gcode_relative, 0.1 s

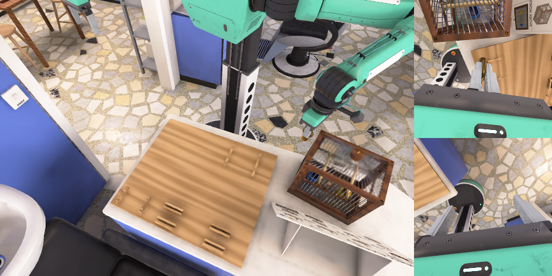R 475 -348 468, 0 0 -100, 0 -100 0, 110. L 277 530 312, 0 -1 -100, 99 -15 0, 6. Base. Camera 840 585 930, -44 -39 -81, -65 76 -2

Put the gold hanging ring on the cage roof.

T2 G91 G1 X-5.5 Y20.6 Z9.0 A0.3 B0.1 C2.0 S0.0
